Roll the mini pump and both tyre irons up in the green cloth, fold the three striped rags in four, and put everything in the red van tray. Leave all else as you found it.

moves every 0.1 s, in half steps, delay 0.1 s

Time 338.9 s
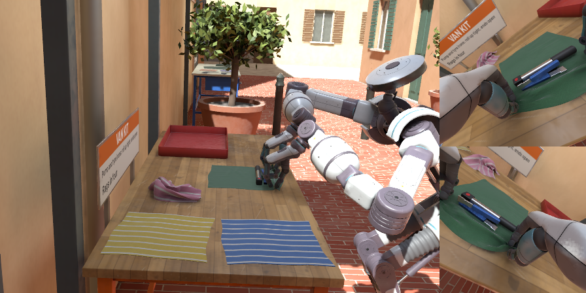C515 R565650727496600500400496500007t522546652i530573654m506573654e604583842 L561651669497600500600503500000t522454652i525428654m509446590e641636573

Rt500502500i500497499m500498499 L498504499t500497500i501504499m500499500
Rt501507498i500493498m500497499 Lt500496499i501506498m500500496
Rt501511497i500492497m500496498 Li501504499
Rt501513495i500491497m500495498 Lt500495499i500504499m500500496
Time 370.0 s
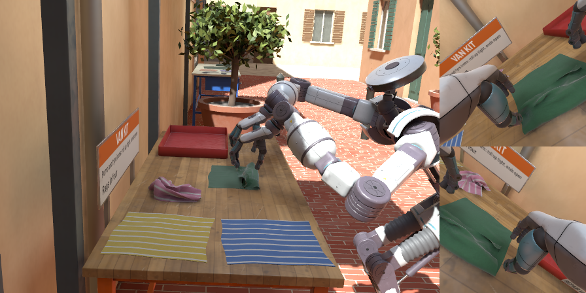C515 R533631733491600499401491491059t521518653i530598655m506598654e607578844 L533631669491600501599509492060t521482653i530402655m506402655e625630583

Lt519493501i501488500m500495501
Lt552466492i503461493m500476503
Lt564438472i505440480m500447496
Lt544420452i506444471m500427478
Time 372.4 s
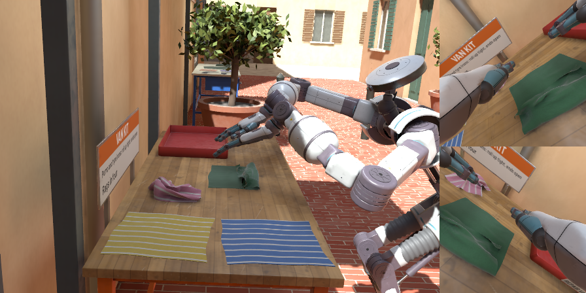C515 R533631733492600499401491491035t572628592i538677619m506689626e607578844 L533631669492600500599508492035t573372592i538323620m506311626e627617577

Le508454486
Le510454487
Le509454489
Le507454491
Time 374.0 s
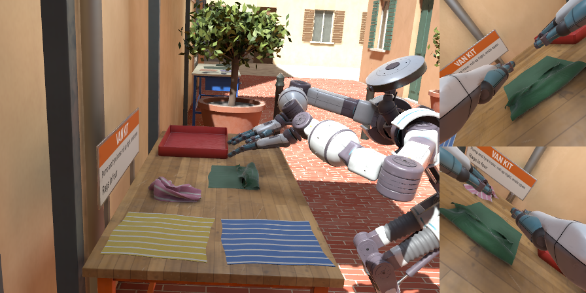C515 R549638725476597494405475483035t572628592i538677619m506689626e607583847 L549638674476597506595525484035t573372592i538323620m506311626e643608565

R545544485496490515500 L544544509505508517500e551512474
R540546488498490516500 L538546504505508517500e550520478
R532550492498490516500 L532550502503510515500e548526482
R524554496497494510500 L524554501503508510500e534522489
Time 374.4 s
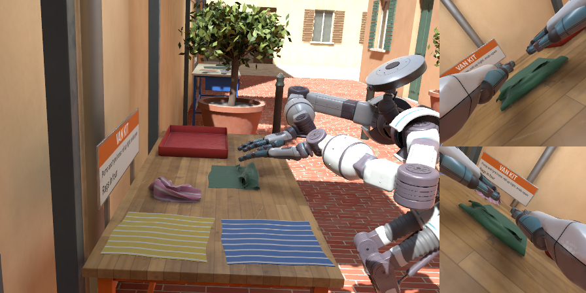C515 R557648722464593489410463477035t572628592i538677619m506689626e608592849 L557648675464593511590538478035t573372592i538323620m506311626e654612560

R518556499498498503500 L517556501e521518493
R510550500 L510546500e510514497
R506536499500500500500 L506534499500500500500e506512499
R504520501 L503520500e501504498
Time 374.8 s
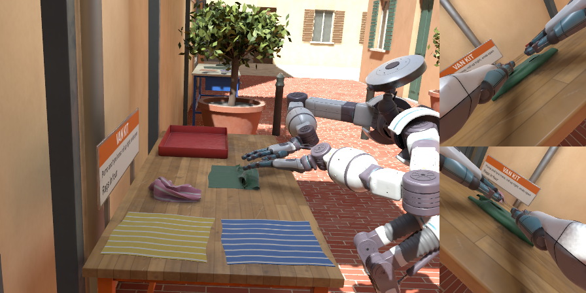C515 R560658722463592488411461477035t572628592i538677619m506689626e608599849 L560658676462592512589539477035t573372592i538323620m506311626e657615559

hold
hold
hold
R498502499 L500504500
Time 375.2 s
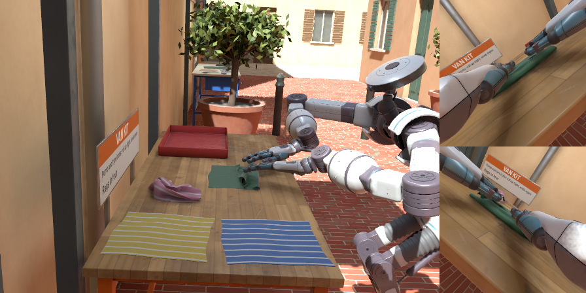C515 R560659722463592488411461477035t572628592i538677619m506689626e608600849 L560659676462592512589539477035t573372592i538323620m506311626e657615559

R498506499 L500506500
R500510500 L500508500
R500512500 L500510500
R500512500 L500512500
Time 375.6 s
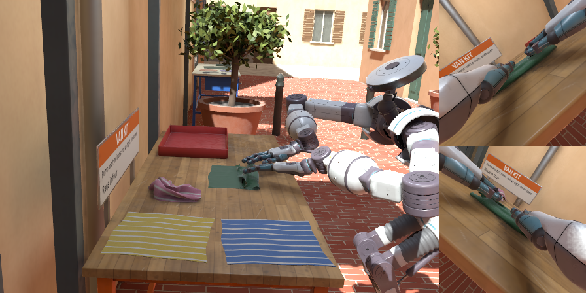C515 R560661722463592488411461477035t572628592i538677619m506689626e608601849 L560661676463592512589539477035t573372592i538323620m506311626e657616559

R500512500 L500512500
R500514500 L500510500
R500514500 L500510500
R500510500 L500510500
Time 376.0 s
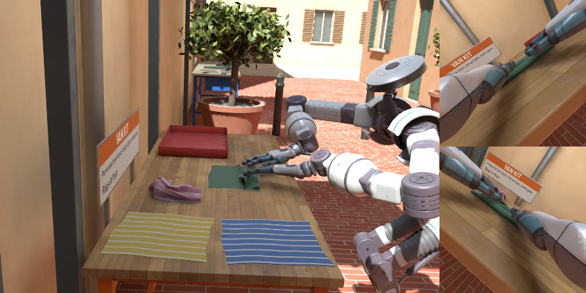C515 R560664722463592488411461477035t572628592i538677619m506689626e607603849 L560663676463592512589539477035t573372592i538323620m506311626e657617559

R500506500 L500506500
R500504500
hold
L500502500
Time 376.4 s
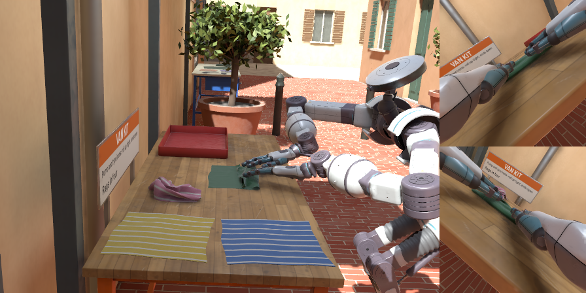C515 R560665722462592488411461477035t572628592i538678619m506689626e607604849 L560664675462592512589539477035t573372592i538323620m506311626e657617559

Ri500499501
L500500500
hold
R497500500 L497500500
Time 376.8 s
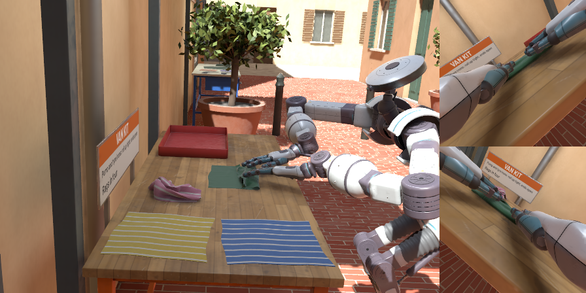C515 R560665722462592488411461477035t572628592i538678619m506689626e607604849 L560664675462592512589539477035t573372592i538323620m506311626e657617559

R494500501i500499502 L494500501
R490502500 L490500500
R484502500 L484500500
R482502501 L482502501
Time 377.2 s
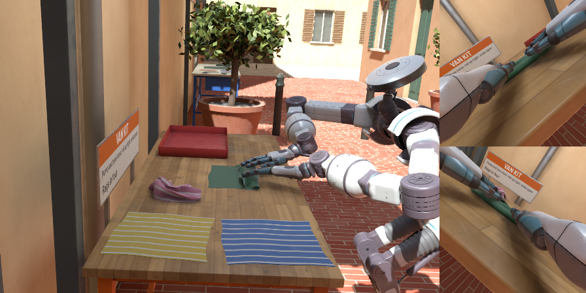C515 R558665722462592488411461477035t572628592i538678619m506689626e607604849 L558664676463592512589539477035t573372592i538323620m506311626e656617560

R480500500i500498501 L480502500
R480500500i500499500 L481500498
R480500500i500501499 L481500498
R482500501e498492499 L481500498
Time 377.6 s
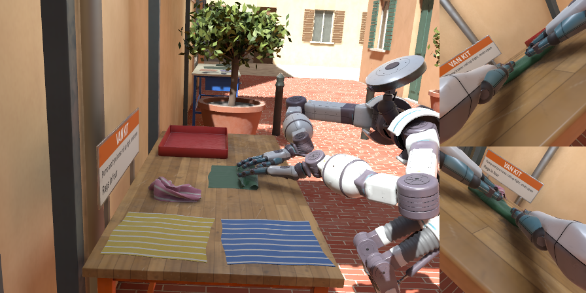C515 R553665722463592488411461477035t572628592i538677620m506689626e607604848 L554664675463592512589539477035t573372592i538323620m506311626e654618561

R482500501 L482500501
R483500499 L482500501
R483502499 L482502501
R482502501 L480500500
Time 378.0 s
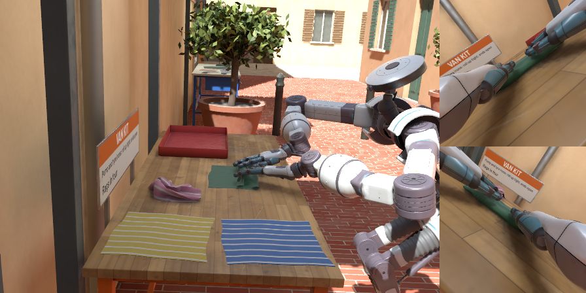C515 R549665722463592488411461477035t572628592i538677620m506689626e607602848 L550664675463592512589539477035t573372592i538323620m506311626e651619562

R482500501 L480500500
R483500499 L483500499
R487500500 L488500499
R492500501 L494500501
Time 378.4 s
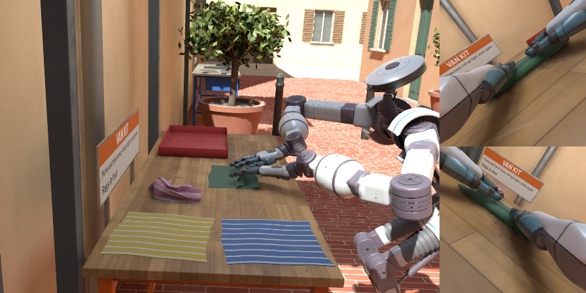C515 R546665722463592488411461477035t572628592i538677620m506689626e606602847 L546664675463592512589539477035t573372592i538323620m506311626e650619563

hold
hold
L500500500
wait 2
R500504500 L500502500
R500506500 L500506500
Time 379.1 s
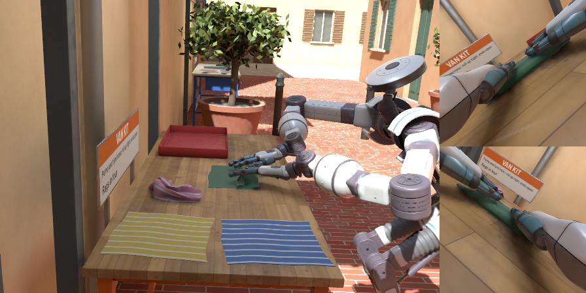C515 R545665722463592488411461477035t572628592i538677620m506689626e606603847 L546664675462592512589539477035t573372592i538323620m506311626e649619563

R500508500 L500510500e500498500
R500508500 L500510500e500498500
R500508500 L500506500
R500508500t500500501 L500506500
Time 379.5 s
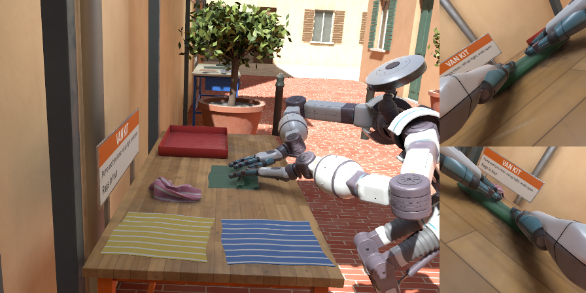C515 R546666722462592488411460477035t572628591i538677620m506689626e606604847 L546666675462592512589539477035t573372592i538323620m506311626e649619563

hold
hold
Rt500500501
Rt501499500
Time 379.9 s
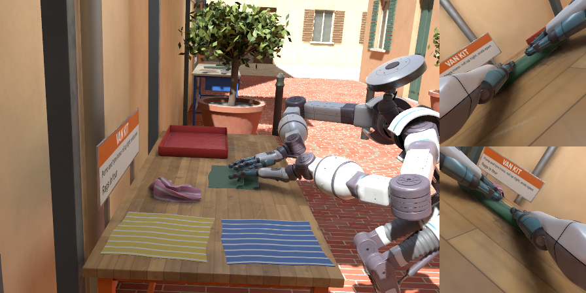C515 R546667722463592488411461477035t573628592i538677620m506689626e606604847 L546667675462592512589539477035t573372592i538323620m506311626e649620563

Rt502499500
Rt499500500
Rt499501500
Rt498501500
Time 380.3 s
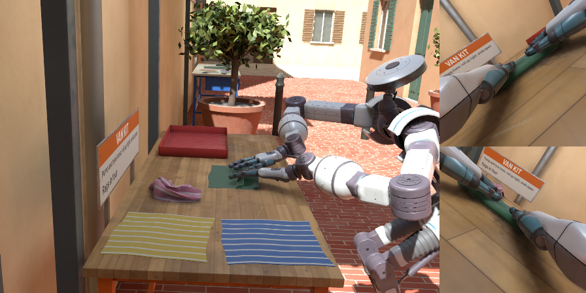C515 R546667722463592488411461477036t574627592i538677620m506689626e606604847 L546667675462592512589539477035t573372592i538323620m506311626e649620563

Rt498501500
hold
Rt500499500
Rt500499500
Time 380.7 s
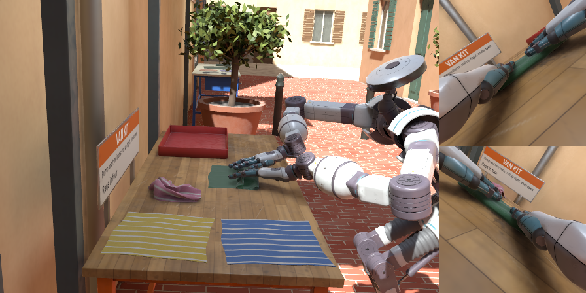C515 R546667722463592488411461477035t573628592i538677620m506689626e606604847 L546667675462592512589539477035t573372592i538323620m506311626e649620563

Rt499500500
R500502500 L497502500
R497504500 L497504500
L497506500
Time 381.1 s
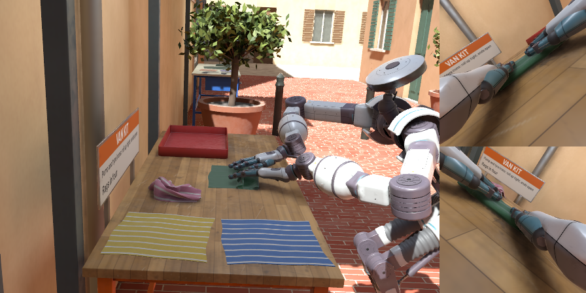C515 R546667722463592488411461477035t573628591i538677620m506689626e606604847 L546667675462592512589539477035t573372592i538323620m506311626e649620563

R497504500 L498506499
L500504500
L500504500
hold
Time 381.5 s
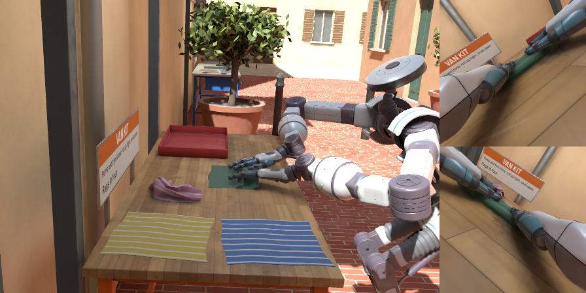C515 R545667722462592488411461477035t573628591i538677620m506689626e606604847 L545667675462592512589540477035t573372592i538322619m506311626e649620564

hold
Rt499500501
Ri500500499 Li499501502
R496504499 L496502499
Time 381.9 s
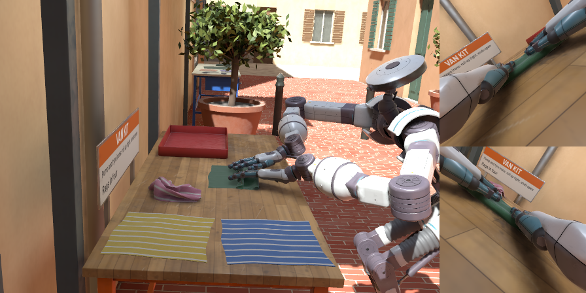C515 R545667722462592488411461477035t573628591i538677620m506689626e606604847 L545668675462592512589540478036t573372592i538321618m506311626e649620564

R493504499 L493502499
R487502500t499500501 L487502500i500503504
R482504501 L483502499
R480504500 L480504500i500503503
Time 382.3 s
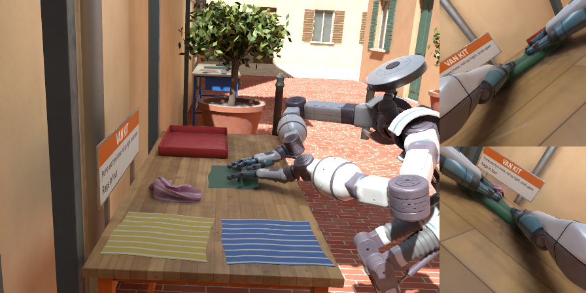C515 R543668722462592488411461477035t572628592i538677619m506689626e606604847 L543667675462592512589540477035t573372592i537322620m506311626e648621564

R482502501 L480504500i500502501
R482502501 L481504498i500501501
R480502500i500500501 L483502499i501500500
R481500498 L482502501i501500499
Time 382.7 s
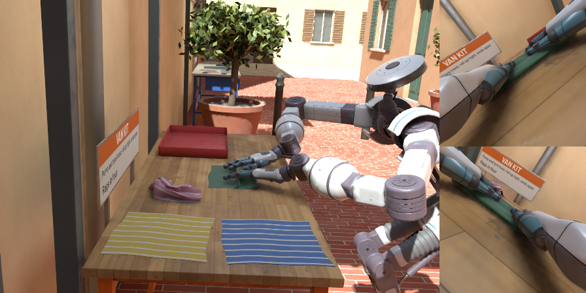C515 R539668722463592488411461477035t572628592i538678618m506689626e606604846 L539668675462592512589540477034t573372591i537324621m506311626e646621565

R483502499e495492493 L480502500i500500499
R482502501 L480502500i500499499
R482502501i500498502 L483502499t498500501e488494506
R483502499 L483502499
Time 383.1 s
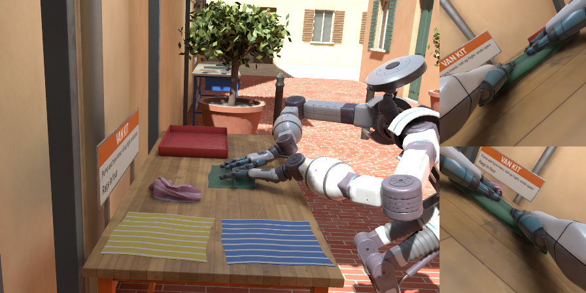C515 R535668722462592488411460477035t572628592i538678619m506689626e605603845 L535668675462592512589540477035t573372591i538323619m506311626e644621566

R483502499 L483502499
R483502499 L484502500
R487502500t500499500 L487502500
Rt500499500
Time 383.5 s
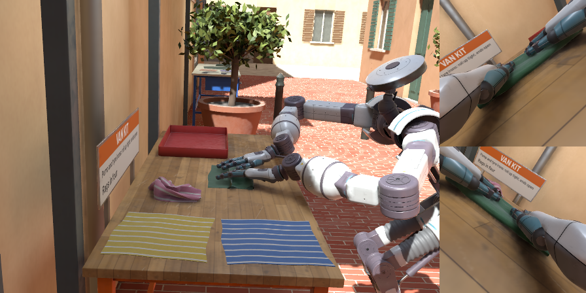C515 R532668722462592488411461477035t572628592i538677620m506689626e604603844 L532668675462592512589540477035t572372592i538323619m506311626e642621567

Rt500500499
Rt500501500
Rt499501500
Rt499501500
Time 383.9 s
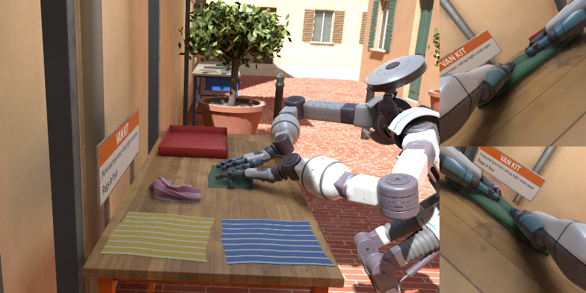C515 R532668722462592488411461477035t573628592i538677620m506689626e604603844 L532668675462592512589540477035t572372592i538323619m506311626e642621567

hold
Ri499500500 Lt500500501
Rt501500500
R498500499 L500500500
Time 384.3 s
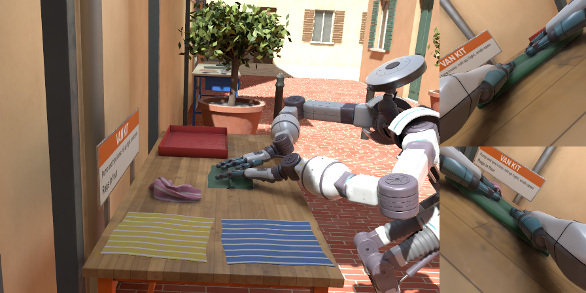C515 R532668722462592488411461477035t573628591i537677619m506689626e604603844 L532668675462592512589540477035t573372592i538323619m506311626e642621567

R498496499t499500501 L498494499t500501500
R500486500t496501501i501500500 L497488500t498499500
R500478500t496501500 L499478502t498499500
R500472500t499500500 L502472501
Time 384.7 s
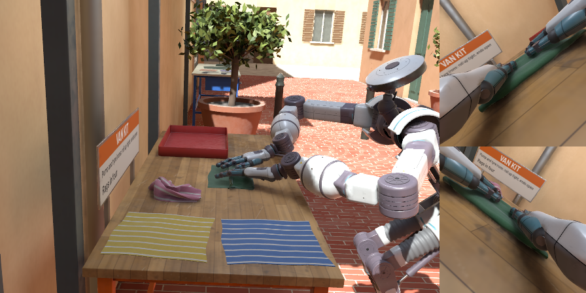C515 R532665722463592488411461477035t572628592i538677619m506689626e604601844 L532665675462592512589539477036t574373592i538323620m506311626e642620567

R500468500 L501468498t500500499
R500464500501500496500t501500500 L498466499498500496500t501500499
R497462500503500490500 L496462499497498488500t499500500e481468505
R493460499505502484500e493446487 L493458499495496483500
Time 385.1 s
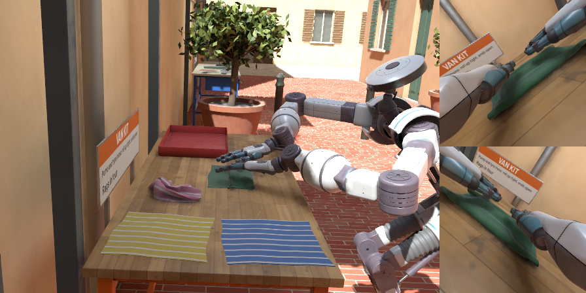C515 R532658722466593489410464477035t573628592i538677619m506689626e604596845 L532658675466593511591536478035t573372592i538323620m506311626e640616568

R490458500506504479500e492438484 L490456500495496481500
R487454500506504479500t501500500 L488454499493498479500
R486452502508502481500 L485452496493498479500
R485448503508502481500t501500500 L485450496493498479500
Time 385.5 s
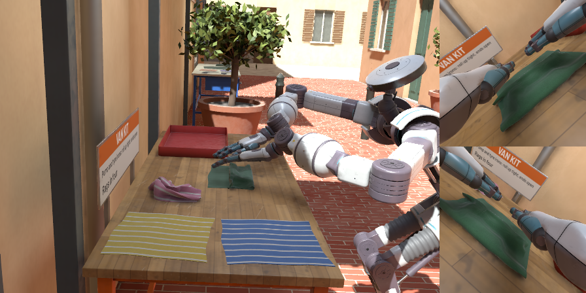C515 R530648722480598494405479477036t575627592i538677619m506689626e603584840 L530648674480598506595521478035t572372592i538323620m506311626e633608571

R483444505506504479500t499501500 L484446495495496481500
R485448503505502481500t499500500 L484448495495496483500
R488460503504502488500t501500500 L488458496496498486500
R490474503503502492500t499501500 L492474497497500490500e482478514
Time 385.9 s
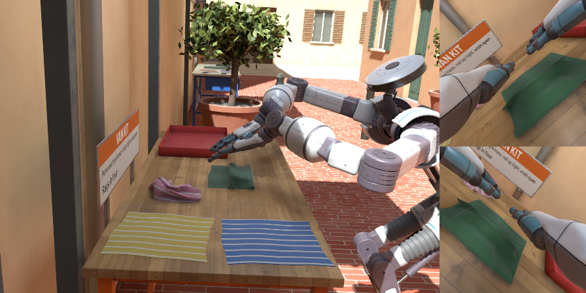C515 R527638723493600498403493479036t576627592i538677619m506689626e602576837 L527638673493600502598507480035t572372592i538323620m506311626e627602576

Re499488494 L496488499498500496500
hold
Rt500499500
Rt499500500 L503504500
